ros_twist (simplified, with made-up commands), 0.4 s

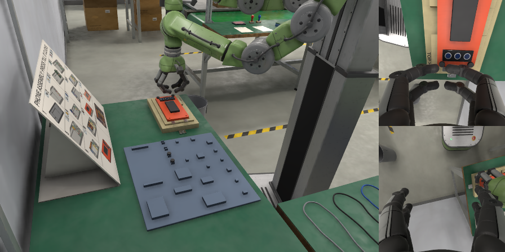R 472 -241 213, 0 0 -100, 0 100 0, 126, tips 18 -74 147, 18 74 147, -18 74 147, -18 -74 147. L 487 -67 41, 1 -4 -100, 97 24 0, 10, tips 18 13 131, 18 -13 130, -18 -12 130, -18 13 130. Camera 558 938 537, -12 -83 -54, -99 12 5

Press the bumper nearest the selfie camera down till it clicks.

right_twist: {linear: {x: 0.000, y: 0.000, z: 0.000}, angular: {x: 0.00, y: 0.00, z: 0.00}}
right_gripper: {position: 0.126}
right_thumb: {thumb_x: 0.000, thumb_y: 0.000, thumb_z: 0.000}
right_index: {index_x: 0.000, index_y: 0.000, index_z: 0.000}
right_middle: {middle_x: 0.000, middle_y: 0.000, middle_z: 0.000}
right_ring: {ring_x: 0.000, ring_y: 0.000, ring_z: 0.000}
left_twist: {linear: {x: -0.001, y: 0.000, z: -0.011}, angular: {x: 0.04, y: 0.00, z: 0.00}}
left_gripper: {position: 0.010}
left_thumb: {thumb_x: 0.000, thumb_y: 0.000, thumb_z: 0.000}
left_index: {index_x: 0.000, index_y: 0.000, index_z: 0.000}
left_middle: {middle_x: 0.000, middle_y: 0.000, middle_z: 0.000}
left_ring: {ring_x: 0.000, ring_y: 0.000, ring_z: 0.000}
